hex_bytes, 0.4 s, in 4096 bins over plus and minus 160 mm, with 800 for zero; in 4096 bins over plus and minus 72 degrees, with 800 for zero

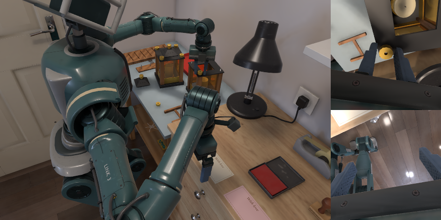R 82 564 425, 0 100 -1, 30 -1 -95, 110. L 158 634 974, 0 100 0, 99 0 -12, 30. Base. Camera 1597, 0 67 75, 100 0 0

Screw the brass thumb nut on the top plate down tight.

800800800800800800000800800800800801940DA5800800800
